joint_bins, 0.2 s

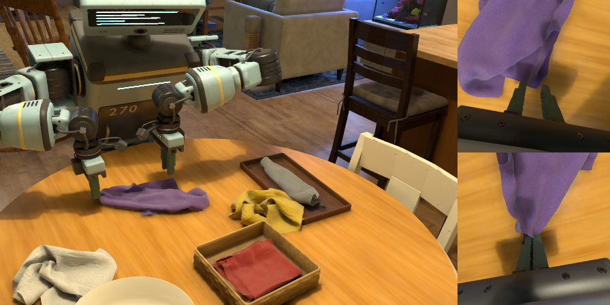R joints 121 60 -90 132 88 -86 -18, 400 -231 35, 1 5 -100, 100 0 1, 2. L joints 138 11 -101 110 100 -78 8, 400 -19 62, 0 0 -100, -100 -1 0, 26. Torso joints 292. Base. Camera 1450 -469 717, -75 47 -47, 51 86 5

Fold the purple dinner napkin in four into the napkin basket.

126 128 127 127 126 129 128 7 122 126 120 127 120 135 132 60 130 128 128 128
